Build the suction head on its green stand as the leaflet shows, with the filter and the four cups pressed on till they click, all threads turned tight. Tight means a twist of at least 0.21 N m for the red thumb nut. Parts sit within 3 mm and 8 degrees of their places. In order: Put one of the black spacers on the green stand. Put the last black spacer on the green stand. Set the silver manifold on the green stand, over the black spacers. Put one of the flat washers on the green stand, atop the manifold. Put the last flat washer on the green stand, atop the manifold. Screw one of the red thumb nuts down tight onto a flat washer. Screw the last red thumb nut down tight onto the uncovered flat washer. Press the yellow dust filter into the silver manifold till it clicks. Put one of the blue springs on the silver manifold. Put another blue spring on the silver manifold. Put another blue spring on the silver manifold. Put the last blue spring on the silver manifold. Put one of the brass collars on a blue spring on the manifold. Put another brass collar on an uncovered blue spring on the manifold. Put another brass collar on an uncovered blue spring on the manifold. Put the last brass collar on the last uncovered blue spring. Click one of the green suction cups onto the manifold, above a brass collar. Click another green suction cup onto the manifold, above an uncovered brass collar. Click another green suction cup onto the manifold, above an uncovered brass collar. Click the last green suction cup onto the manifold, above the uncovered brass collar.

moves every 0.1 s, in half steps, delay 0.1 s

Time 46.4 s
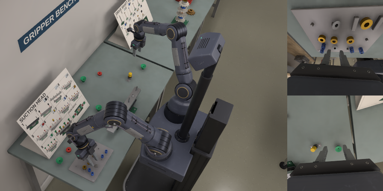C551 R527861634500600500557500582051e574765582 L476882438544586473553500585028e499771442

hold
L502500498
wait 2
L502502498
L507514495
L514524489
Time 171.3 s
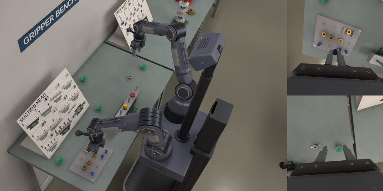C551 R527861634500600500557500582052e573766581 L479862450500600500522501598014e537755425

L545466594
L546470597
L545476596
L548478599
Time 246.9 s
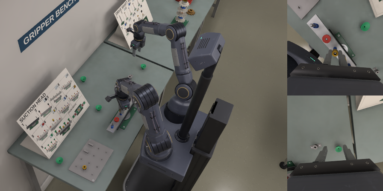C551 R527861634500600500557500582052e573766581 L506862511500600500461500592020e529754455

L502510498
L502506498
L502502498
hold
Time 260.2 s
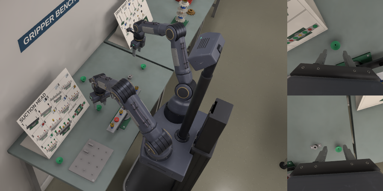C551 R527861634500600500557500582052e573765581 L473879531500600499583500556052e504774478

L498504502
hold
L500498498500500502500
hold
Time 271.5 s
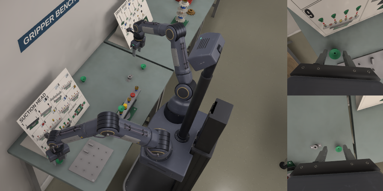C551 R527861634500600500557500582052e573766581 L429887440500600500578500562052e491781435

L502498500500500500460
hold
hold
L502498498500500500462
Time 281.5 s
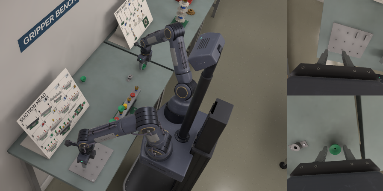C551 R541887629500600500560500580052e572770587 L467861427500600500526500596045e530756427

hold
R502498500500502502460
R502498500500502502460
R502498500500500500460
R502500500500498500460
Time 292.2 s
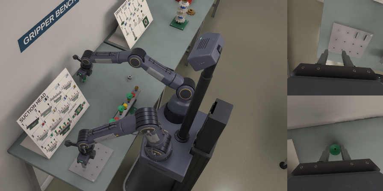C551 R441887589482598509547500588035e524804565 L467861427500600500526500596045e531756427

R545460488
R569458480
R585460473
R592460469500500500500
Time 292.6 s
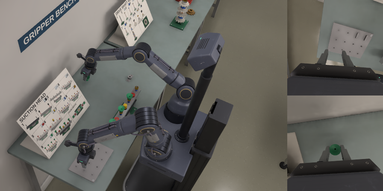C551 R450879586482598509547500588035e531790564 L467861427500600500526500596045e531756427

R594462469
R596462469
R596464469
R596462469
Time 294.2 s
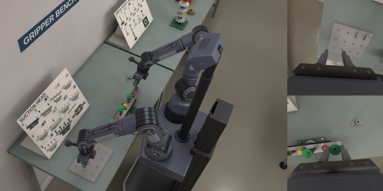C551 R528853560482598510547500589035e603753563 L467861427500600500526500596045e530756427

hold
hold
R502500502
R500504502
R500508502
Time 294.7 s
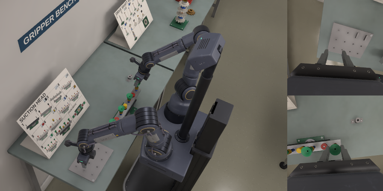C551 R528853560482598510547500589035e603753563 L467861427500600500526500596045e530756427

R502510500
R504510499
R502510500
R502510500
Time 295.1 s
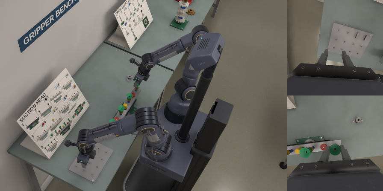C551 R528855560482598510547500588035e602753562 L467861427500600500526500596045e530756427

R502510500
R502510500
R502514500
R502520500
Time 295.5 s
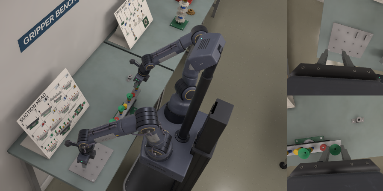C551 R528857560482598510547500589035e600752562 L467861427500600500526500596045e530756427

R502498500
hold
R502498500500500500500
hold
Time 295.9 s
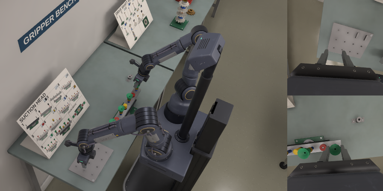C551 R528857560482598510546500589035e601753562 L467861427500600500526500596045e530756427

hold
hold
R502496500
hold
R502494500
hold
hold
R502498500
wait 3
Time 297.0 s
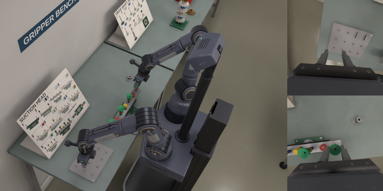C551 R528857560482598510546500589035e600753562 L467861427500600500526500596045e530756427

hold
hold
hold
hold
R502500500500500500525
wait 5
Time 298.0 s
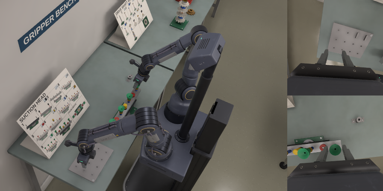C551 R528857560482598510546500589060e600753562 L467861427500600500526500596045e530756427

hold
hold
R504494501
R507474505498500498500
R514454512495498495500
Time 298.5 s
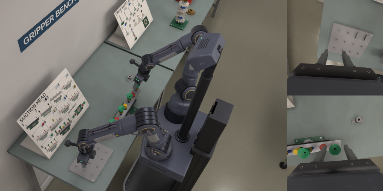C551 R528856560482598510546500589060e601753562 L467861427500600500526500596045e530756427

R527444528496498491500
R538438542496498491500
R546444551494498491500
R553450558494498489500
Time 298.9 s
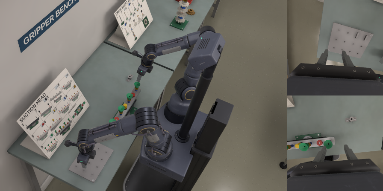C551 R534844567488599506545500589060e612755565 L467861427500600500526500596045e530756427

R553458558496498489500
R550466554496498489500
R540476540496498489500
R527486526496498489500
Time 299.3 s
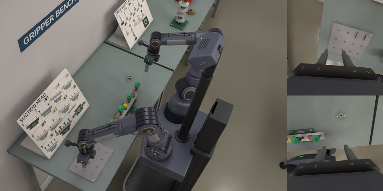C551 R546835579497600501543501590060e623758567 L467861427500600500526500596045e530756427

R512494512
hold
hold
hold
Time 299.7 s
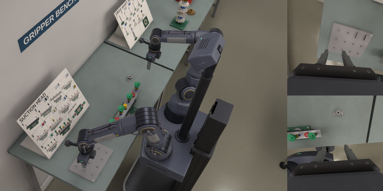C551 R547834581500600500542500591060e622757566 L467861427500600500526500596045e530756427

hold
hold
hold
hold
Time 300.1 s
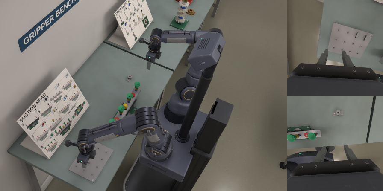C551 R547834581500600500543500591060e622757566 L467861427500600500526500596045e530756427

hold
hold
hold
hold
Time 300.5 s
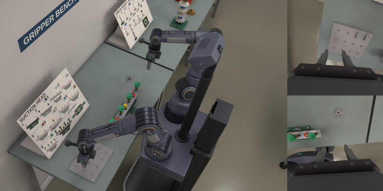C551 R547834581500600500543500591060e622757566 L467861427500600500526500596045e530756427

done
